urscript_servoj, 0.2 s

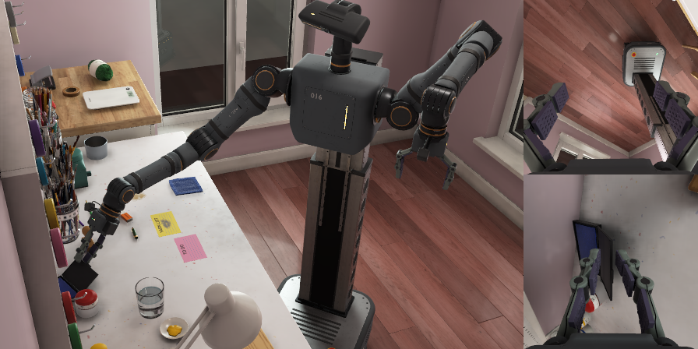R joints 28 35 55 27 -48 -85, 643 -568 61, 59 -25 -77, -70 30 -64, 27. L joints 4 146 110 146 -78 11, 401 337 454, 0 0 -100, 0 -100 0, 106. Torso joints 754. Camera 1808 466 1346, -78 -31 -55, -39 92 3
servoj([0.4829, 0.6151, 0.9567, 0.4786, -0.8364, -1.4782]) # right
rq_move(189) # right
servoj([0.0766, 2.5544, 1.9128, 2.5414, -1.3621, 0.1911]) # left
rq_move(0) # left
set_torso([0.754])

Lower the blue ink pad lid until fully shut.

servoj([0.4853, 0.6136, 0.9538, 0.4770, -0.8363, -1.4791]) # right
rq_move(190) # right
servoj([0.0746, 2.5549, 1.9116, 2.5420, -1.3614, 0.1902]) # left
